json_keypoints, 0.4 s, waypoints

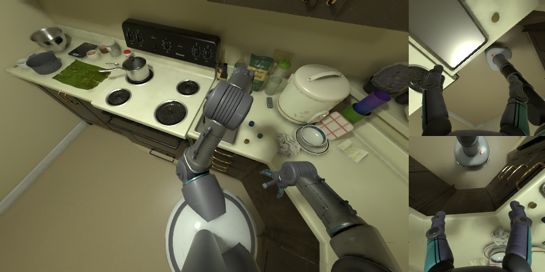R 273 40 225, 0 0 -100, 0 100 0, 83, tips 0 -50 96, 8 49 97, -8 49 97. L 282 365 284, 0 0 -100, 0 -100 0, 83, tips 0 50 96, 8 -49 97, -8 -49 97. Camera 6 60 765, 19 44 -88, 92 -40 0
{"right": {"points": [272.5, 40.4, 344.7, 272.6, -11.2, 224.7, 272.5, 92.0, 224.7], "thumb": [0.0, -49.8, 96.1], "index": [7.6, 49.0, 96.9], "middle": [-7.6, 49.0, 96.9]}, "left": {"points": [281.7, 364.7, 403.6, 281.7, 313.1, 283.6, 281.7, 416.3, 283.7], "thumb": [0.0, 50.0, 96.0], "index": [7.6, -49.4, 96.7], "middle": [-7.6, -49.4, 96.7]}}

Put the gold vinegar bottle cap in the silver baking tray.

{"right": {"points": [272.7, 40.5, 344.4, 272.9, -11.0, 224.4, 272.7, 92.2, 224.4]}, "left": {"points": [290.3, 359.0, 395.4, 291.6, 310.5, 275.6, 290.8, 406.9, 275.3], "thumb": [0.0, 43.0, 96.0], "index": [7.6, -42.4, 96.7], "middle": [-7.6, -42.4, 96.7]}}
